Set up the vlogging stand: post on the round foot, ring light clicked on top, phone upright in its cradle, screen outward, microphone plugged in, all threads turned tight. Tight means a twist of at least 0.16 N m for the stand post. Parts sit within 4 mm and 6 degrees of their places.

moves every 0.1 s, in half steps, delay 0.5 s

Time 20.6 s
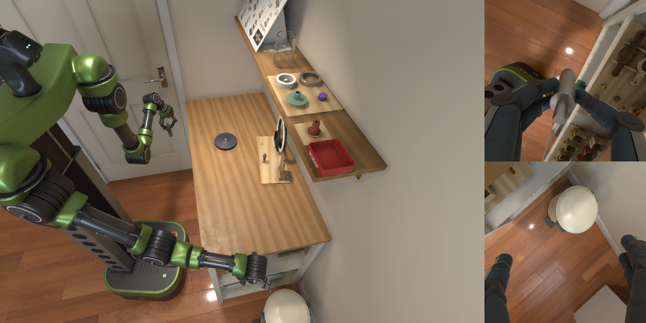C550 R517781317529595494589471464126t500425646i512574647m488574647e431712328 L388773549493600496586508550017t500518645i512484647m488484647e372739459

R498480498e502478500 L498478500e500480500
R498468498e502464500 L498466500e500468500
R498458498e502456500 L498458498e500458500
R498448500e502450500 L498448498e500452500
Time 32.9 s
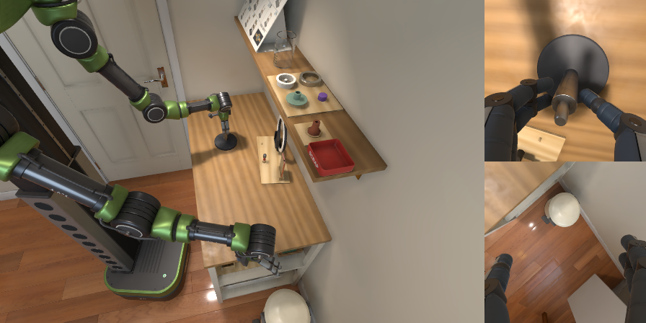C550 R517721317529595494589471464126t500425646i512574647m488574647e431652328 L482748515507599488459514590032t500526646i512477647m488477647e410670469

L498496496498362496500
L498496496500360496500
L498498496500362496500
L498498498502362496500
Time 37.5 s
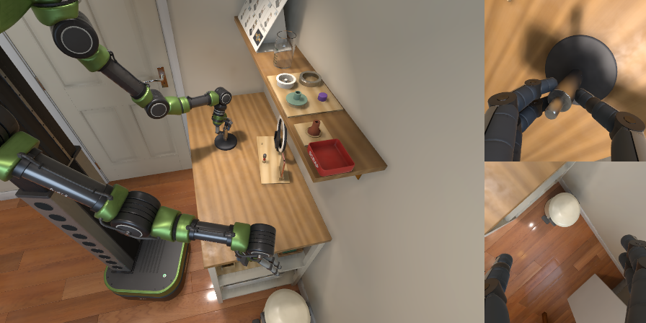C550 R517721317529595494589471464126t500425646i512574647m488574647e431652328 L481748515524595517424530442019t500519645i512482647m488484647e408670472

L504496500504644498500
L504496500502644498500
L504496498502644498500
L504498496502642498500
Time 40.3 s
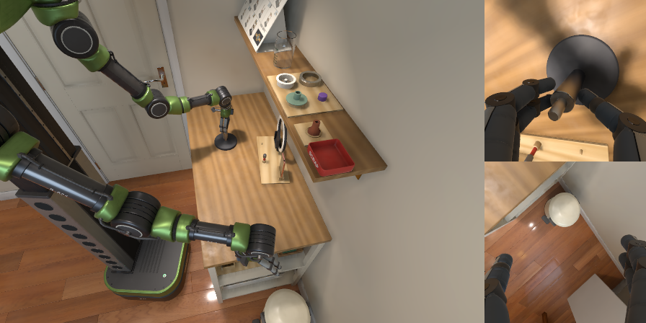C550 R517721317529595494589471464126t500425646i512574647m488574647e431652328 L482748515495595470517530594028t500525646i512479647m488480647e409670472

L496498494500366500500
L496498494500366500500
L498496494498366502500
L498496496498366500500
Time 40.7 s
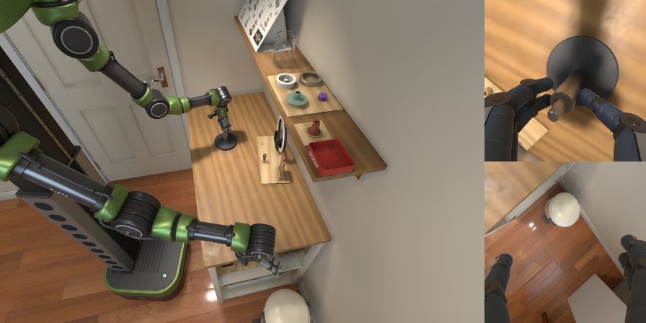C550 R517721317529595494589471464126t500425646i512574647m488574647e431652328 L481748515521595479433530568031t500525646i512477647m488477647e409670472

L500498496498366500500
L500498496500364500500
L500498496498364500500
L500498496498366500500
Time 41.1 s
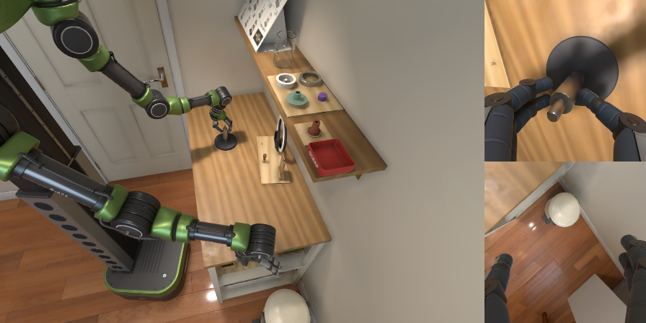C550 R517721317529595494589471464126t500425646i512574647m488574647e431652328 L481748515530595502405530496031t500524646i512477647m488477647e409670472

L500498498498366500500
L502498500498366500500
L502498500498364500500
L502498500500364500500
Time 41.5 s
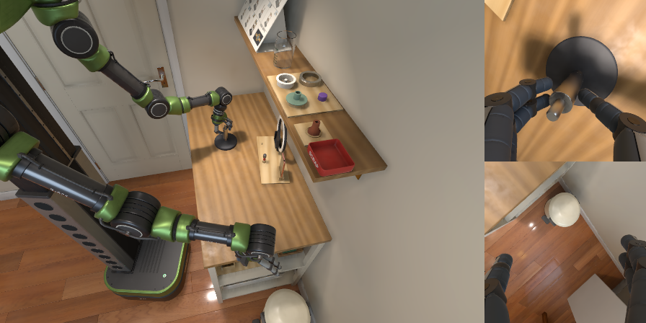C550 R517721317529595494589471464126t500425646i512574647m488574647e431652328 L482748515521595521433530432031t500524646i512477647m488477647e409670472

L502498500500366500500
L502498502500366498500
L500498504500366498500
L498498504500366498500
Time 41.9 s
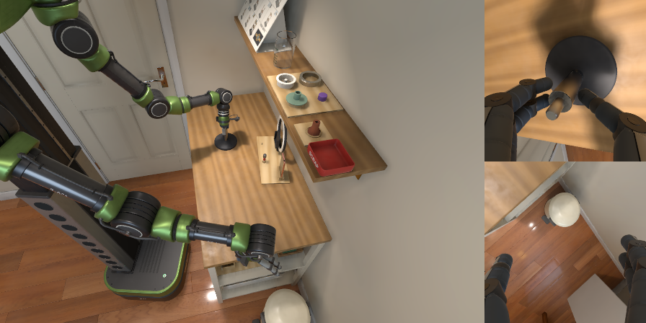C550 R517721317529595494589471464126t500425646i512574647m488574647e431652328 L482748515495596529516529406031t500524646i512477647m488477647e409669472

L498496504500366500500
L498496502500374498500
L500498502500412498500
hold
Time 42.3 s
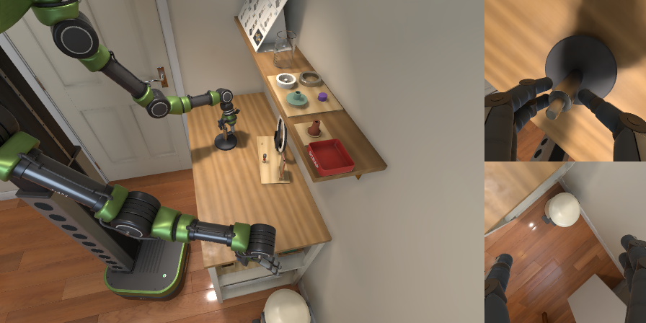C550 R517721317529595494589471464126t500425646i512574647m488574647e431652328 L483748515475596516581529450031t500524646i512477647m488477647e409669472

L498498498500488500500
hold
hold
hold
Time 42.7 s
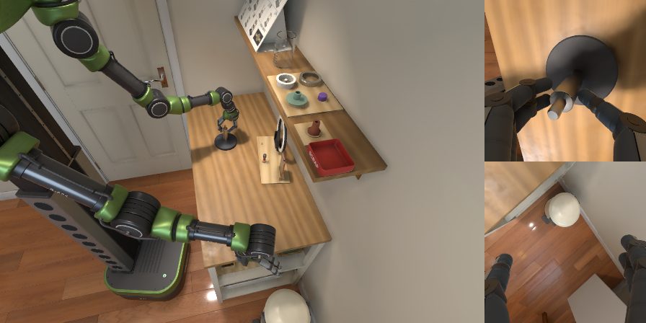C550 R517721317529595494589471464126t500425646i512574647m488574647e431652328 L482748516472596493593529524031t500524646i512477647m488477647e409669472

hold
Lt500494500i500505500m500506500
L498500498500502500500
L498500498500508500500t500494500i500505500m500506500
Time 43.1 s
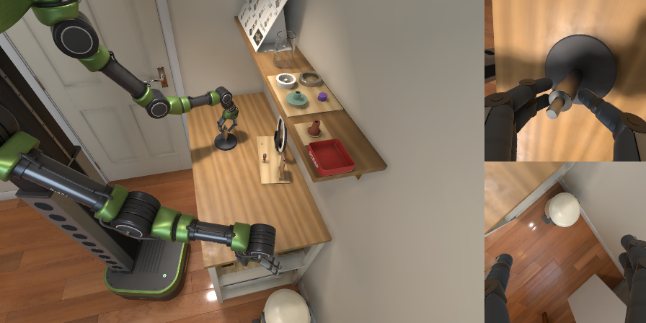C550 R517721317529595494589471464126t500425646i512574647m488574647e431652328 L483748515473596489590529534031t500524646i512477647m488477647e409669472

L498500498500520500500t500500499i500505500m500506500
L496498496500546500500t500496499i500502499m500503499
L496498494500574500500t500491497i500506498m500505498
L496498494500604500500t500486495i500508497m500508497
L496498494500624500500t500485494i500509496m500509496
L494498494500638500500i500509497
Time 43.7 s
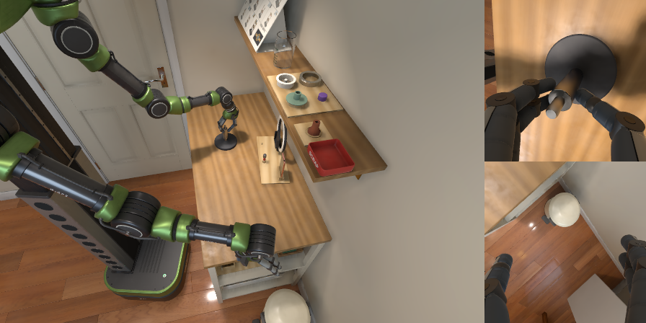C550 R517721317529595494589471464126t500425646i512574647m488574647e431652328 L483748515473596490591529531022t500520646i512481647m488482647e409669472

L494498494500642498500
L492496496500642500500
L492496498500642500500t500487496
L492496498500642500500
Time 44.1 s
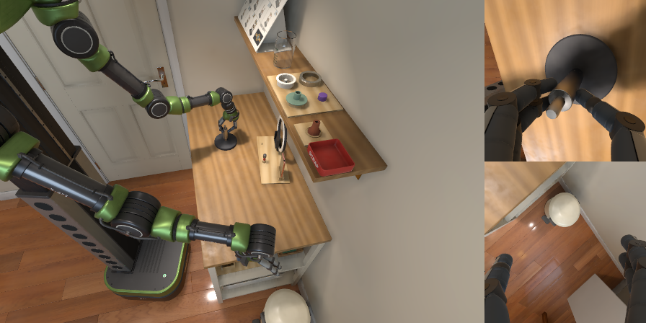C550 R517721317529595494589471464126t500425646i512574647m488574647e431652328 L483748515471596502595529494020t500520646i512482647m488484647e409669472

L492496500500642500500
L494496502500642502500
L494496502500642502500
L496496504500642502500
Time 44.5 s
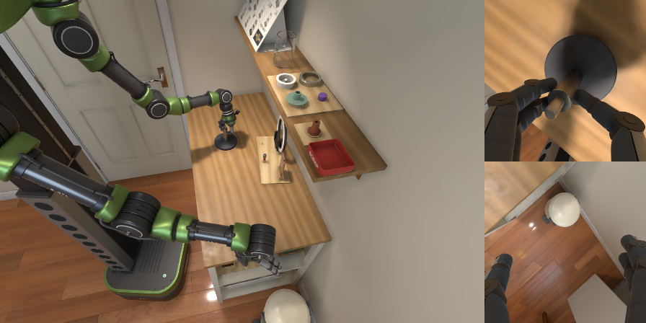C550 R517721317529595494589471464126t500425646i512574647m488574647e431652328 L482748514483596524557530423019t500519645i512482646m488484646e408670472

L496496504502642500500
L498496504502642500500
L500496504502642500500
L502496504502642500500
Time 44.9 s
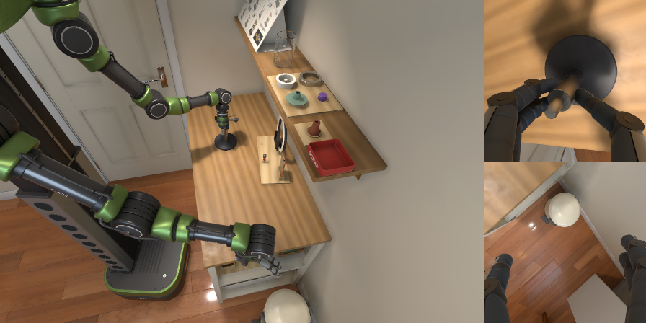C550 R517721317529595494589471464126t500425646i512574647m488574647e431652328 L481748515511595528466530411019t500519645i512482646m488483646e408670472

L502496504502644500500
L502496502502644498500
L504496502502644498500
L504496500504644498500
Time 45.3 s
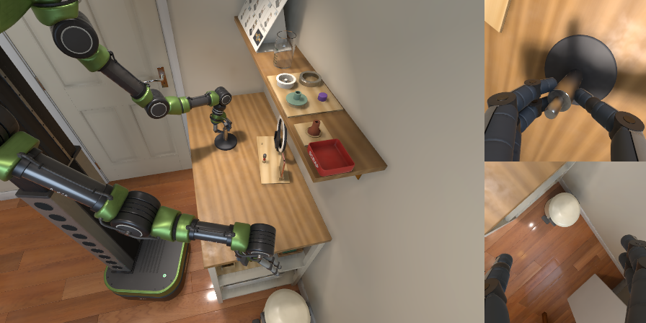C550 R517721317529595494589471464126t500425646i512574647m488574647e431652328 L481748515528595512413530460019t500519645i512482646m488483646e408670472

L504496498504644498500
L504496496502644498500
L504496496502642498500
L504498494502642498500
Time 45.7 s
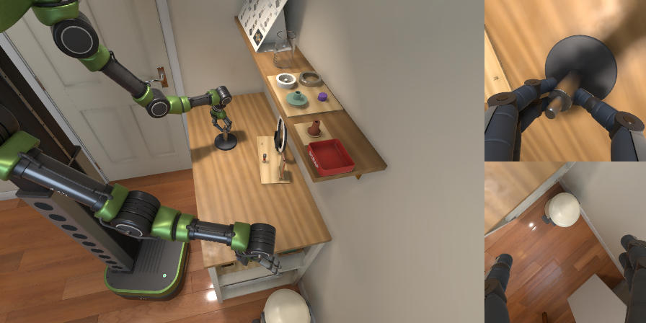C550 R517721318529595494589471464126t500425646i512574647m488574647e431652328 L481748516525595483420530551019t500519645i512482646m488483646e409669473

L502496494502634496500
L502496494500594496500
hold
L498496498500514498500
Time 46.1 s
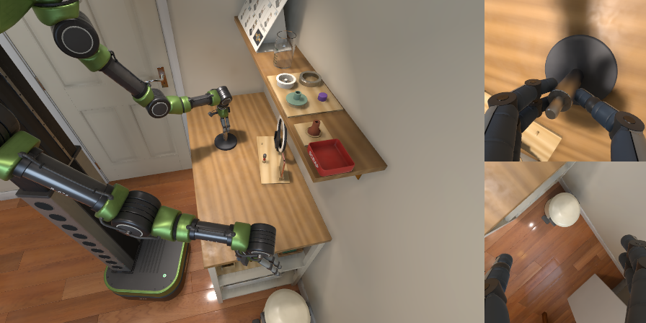C550 R517721318529595494589471464126t500425646i512574647m488574647e431652328 L482748516506595471480530593019t500519645i512483646m488484646e409669473

hold
hold
L498496498500496500500t500490496i500507497m500506498
L496496498500490500500t500497499i500502499m500502499
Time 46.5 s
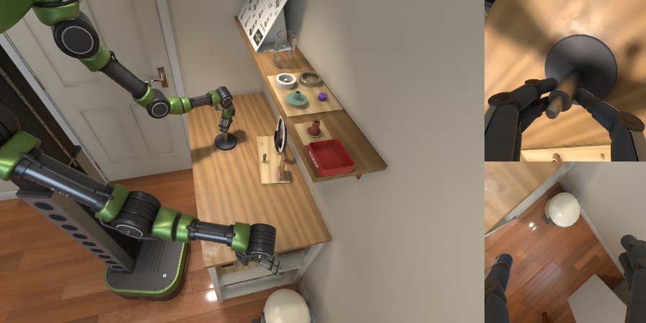C550 R517721317529595494589471464126t500425646i512574647m488574647e431652328 L482748516484596476553529580019t500519645i512482646m488484646e409669472

L496496498498472500500t500501500i500499500m500499500
L496496498498450498500t500502500i500498500m500498500
L494498500498416498500t500503500i500496500m500497500
L492498500500388500500t500503500i500495500m500496500
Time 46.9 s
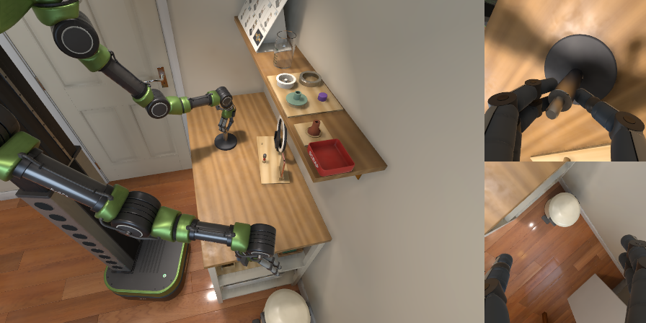C550 R517721317529595494589471464126t500425646i512574647m488574647e431652328 L482748516482596477558529576019t500519645i512482646m488484646e409669472

L492498500500372500500
L494498498500366500500i500498500
L494498498500366500500m500498500
L494498498500366502500
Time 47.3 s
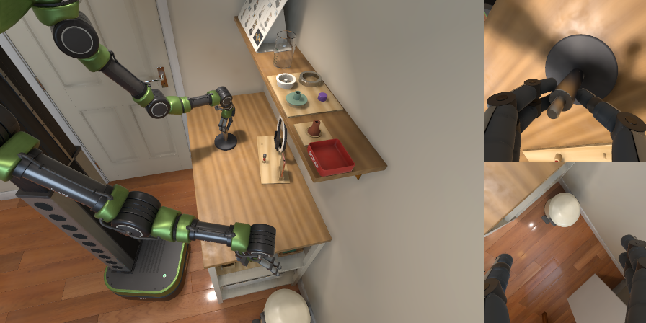C550 R517721317529595494589471464126t500425646i512574647m488574647e431652328 L482748516488596473541529586024t500522646i512481646m488482646e409669472

L494498498500366502500
L496498496500366502500m500499500
L496498494500366500500
L498498494500366500500
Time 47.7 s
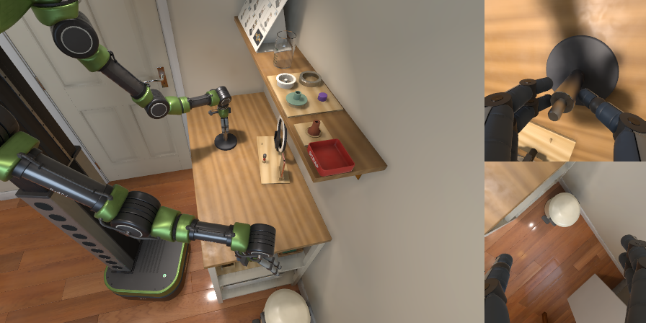C550 R517721317529595494589471464126t500425646i512574647m488574647e431652328 L482748515511595472468530590030t500525646i512477646m488479647e408670472

L498498494498366500500
L498496496498366500500
L498496496498364500500
L500498496498364500500
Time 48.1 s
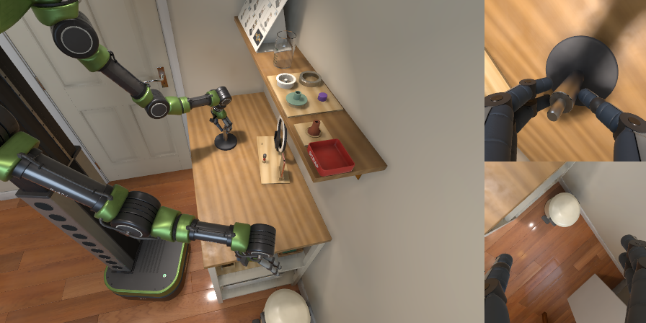C550 R517721317529595494589471464126t500425646i512574647m488574647e431652328 L481748515527595486415530544031t500525646i512477646m488477647e409670472

L500498496498366500500
L502498498498366500500
L502498498498366500500
L502498498498364500500
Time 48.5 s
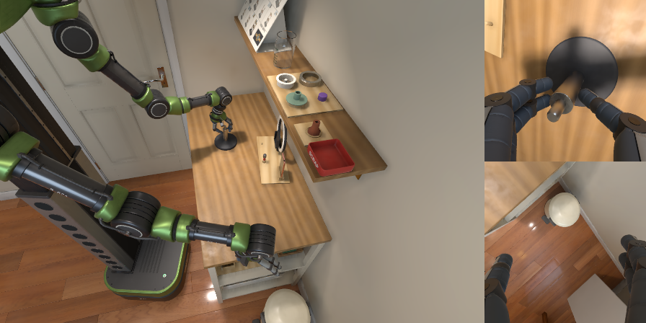C550 R517721317529595494589471464126t500425646i512574647m488574647e431652328 L482748515527595513415530457031t500525646i512477646m488477647e409670472

L502498500498364500500
L502498500500366500500
L502498502500366500500
L500498502500366500500
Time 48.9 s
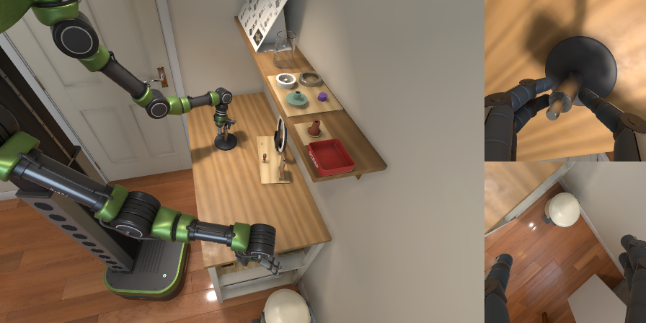C550 R517721317529595494589471464126t500425646i512574647m488574647e431652328 L482748515508595529476530408031t500525646i512477646m488477647e409669472

L500498502500366498500
L498498502500366498500
L498498502500366498500
L498496504500372498500
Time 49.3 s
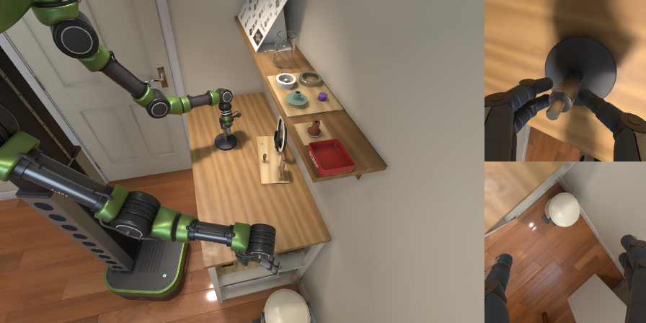C550 R517721317529595494589471464126t500425646i512574647m488574647e431652328 L483748515484596525553529421031t500525646i512477646m488477647e409669472

L500496502500412498500
hold
L498498498500488500500
hold
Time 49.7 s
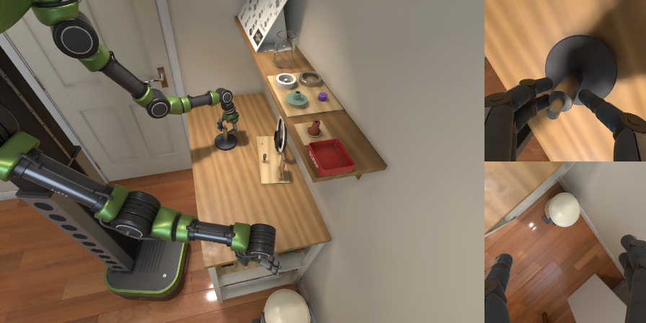C550 R517721317529595494589471464126t500425646i512574647m488574647e431652328 L482748515471596507593529477031t500525646i512477646m488477647e409669472

hold
L498500498500502500500t500495500i500504500m500504500
L496500498500504500500t500494500i500505500m500505500
L496500498500510500500t500494500m500505500
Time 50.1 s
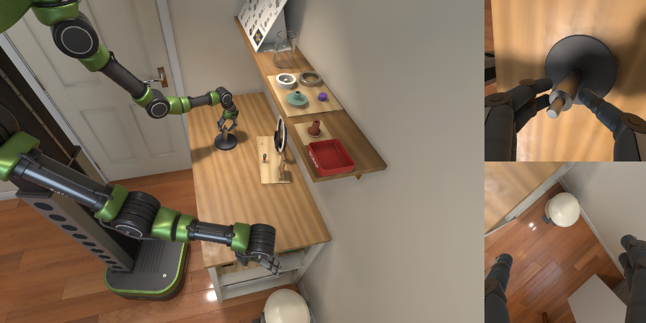C550 R517721317529595494589471464126t500425646i512574647m488574647e431652328 L483748515473596490590529534031t500525646i512477646m488477647e409669472

L496500498500518500500t500499500i500505500m500505500
L496500496500544500500i500505500m500505500
L496500494500572500500t500495498i500502499m500502499
L496500494500604500500t500489496i500504498m500504498
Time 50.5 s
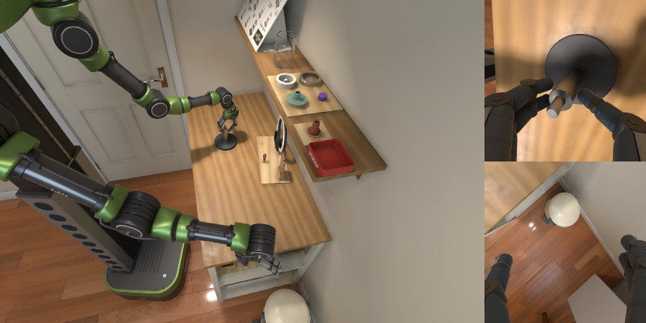C550 R517721317529595494589471464126t500425646i512574647m488574647e431652328 L483748515473596490590529533025t500522646i512479647m488480647e409669472

L496500494500626500500t500484494i500508497m500507497
L496498494500638500500t500486495m500506498
L494498494500642500500t500486495i500509497m500507497
L492496496500642500500m500508497
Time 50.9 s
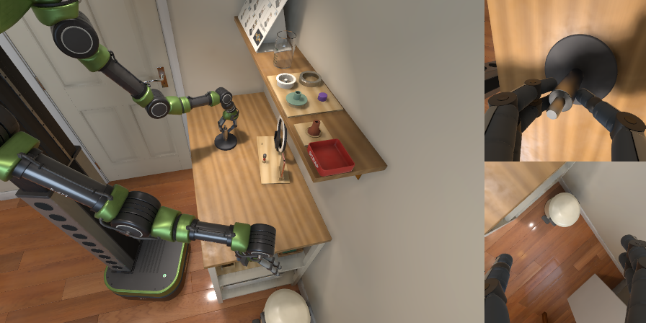C550 R517721317529595494589471464126t500425646i512574647m488574647e431652328 L482748515471596495594529517022t500522646i512482647m488484647e409669472

L492496498500642500500
L492496498500642500500
L494496500500642500500
L494496502500642500500
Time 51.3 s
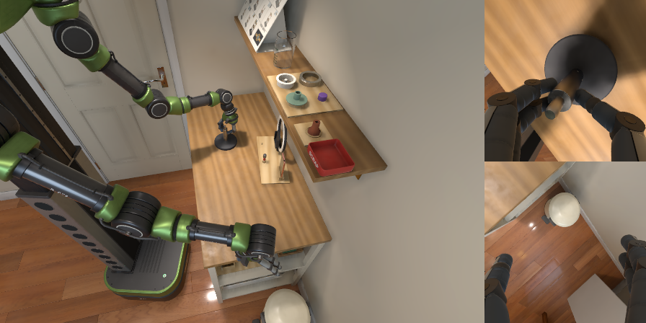C550 R517721317529595494589471464126t500425646i512574647m488574647e431652328 L482749515478595520573530438019t500519645i512482646m488484646e409670472

L494496502500642500500
L496496502500642502500
L496496504500642502500
L498496504502642500500
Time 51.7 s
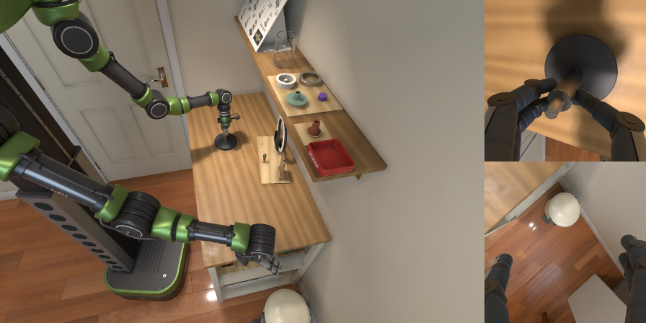C550 R517721317529595494589471464126t500425646i512574647m488574647e431652328 L482749514498595530508530405019t500519645i512482646m488484646e408670472

L500496504502642500500
L500496502502644500500
L502496502502644500500
L502496502502644498500
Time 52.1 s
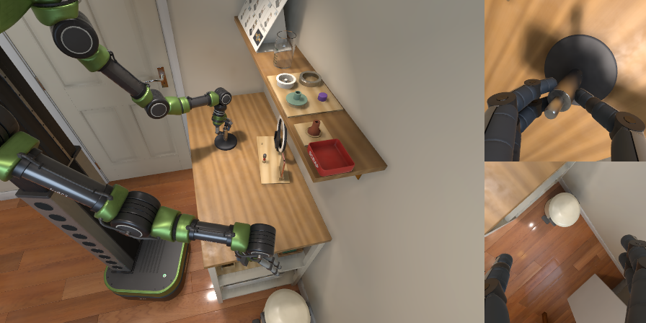C550 R517721317529595494589471464126t500425646i512574647m488574647e431652328 L481749515524596517424529442019t500519645i512482646m488484646e409669472

L504496500502644498500
L504496500502644498500
L504496498504644498500
L504496496502642498500
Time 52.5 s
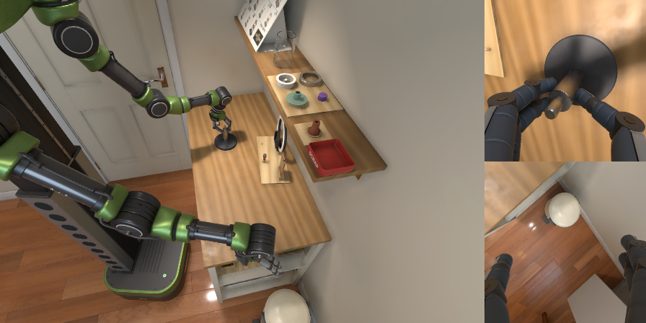C550 R517721318529595494589471464126t500425646i512574647m488574647e431652329 L481749516529595492407530522019t500519645i512482646m488484646e409669473

L504496494502642498500
L502496494502642498500
L502496494502636496500
L500496494502594496500
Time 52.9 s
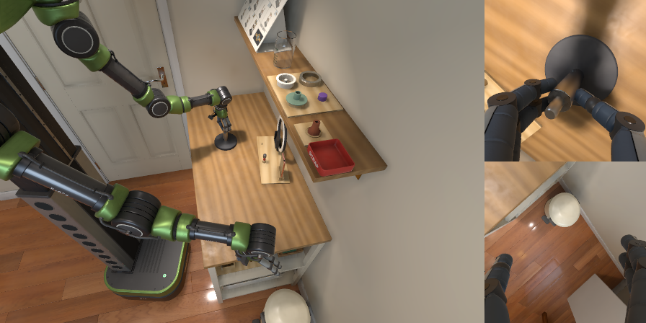C550 R517721318529595494589471464126t500425646i512574647m488574647e431652328 L482749516512595472460530586019t500519645i512482646m488484646e409669473

L498496496
L498496498500514498500
hold
hold
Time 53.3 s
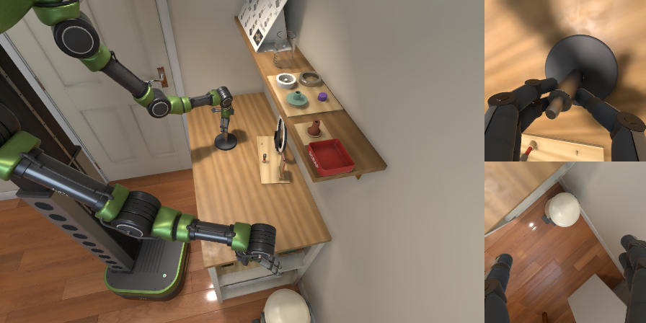C550 R517721317529595494589471464126t500425646i512574647m488574647e431652328 L482749516487595473541530586019t500520645i512482646m488484646e409669472

L496496498500500500500
Lt500487496i500510496m500507498
hold
hold
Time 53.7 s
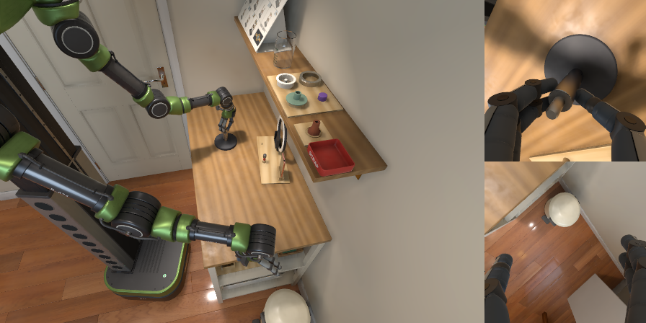C550 R517721317529595494589471464126t500425646i512574647m488574647e431652328 L482749516482596477558529576019t500520645i512482646m488484646e409669472

L496496498500496498500t500488496i500508497m500506498
L496496498500490498500t500495499i500503499m500502499
L496496500500472498500t500501500i500499500m500499500
L494498500498450500500t500502500i500498500m500498500
L494498500498420500500t500503500i500497500m500497500
L494498500500394500500t500503500i500496500m500496500
L494498500500380500500m500497500
